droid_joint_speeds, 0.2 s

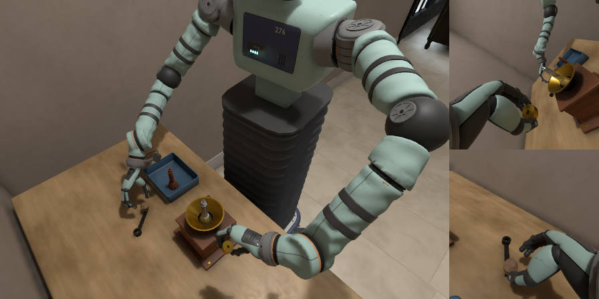R joints 27 29 -39 73 47 -42 52, 529 -149 875, 2 41 -91, 100 -1 2, 40, tips 13 14 104, 20 66 105, 5 67 105. L joints 83 59 -126 76 22 52 22, 514 228 1034, 25 -38 -89, -16 89 -42, 20, tips 12 -22 104, 20 -55 106, 5 -54 105. Torso joints 412. Base. Camera 729 417 1653, -52 -47 -72, -66 75 -1

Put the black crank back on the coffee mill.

[0.01, -0.14, -0.05, -0.24, -0.10, 0.20, -0.09, 0.64, 0.005, 0.062, -0.010, 0.000, -0.028, -0.005, 0.000, -0.028, -0.010, 0.00, 0.00, 0.00, 0.00, 0.00, 0.00, 0.00, 0.93, 0.000, 0.000, 0.000, 0.000, 0.000, 0.000, 0.000, 0.000, 0.000, 0.000, 0.000, 0.000, 0.00]
